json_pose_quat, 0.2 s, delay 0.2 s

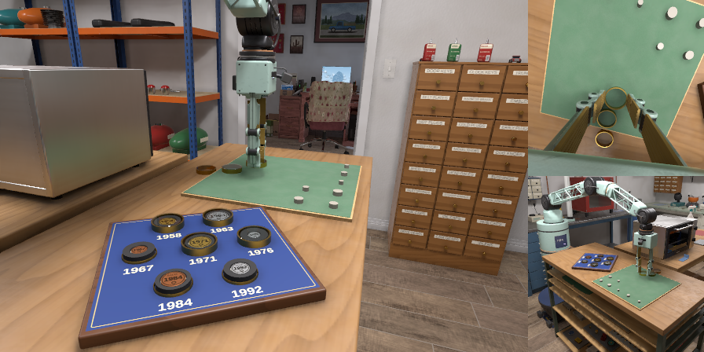R 1114 36 925, 1 0 -100, -99 -14 -1, 55. Base. Camera 291 -255 1155, 90 29 -31, 32 -95 2
{"arm": {"position": [1.114, 0.036, 0.925], "rotation": [0.001, -0.755, 0.656, -0.003], "gripper": 0.055}, "base": [0.000, 0.000, 0.000]}

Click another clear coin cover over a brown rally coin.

{"arm": {"position": [1.039, 0.040, 0.943], "rotation": [0.000, -0.755, 0.656, -0.001], "gripper": 0.046}}
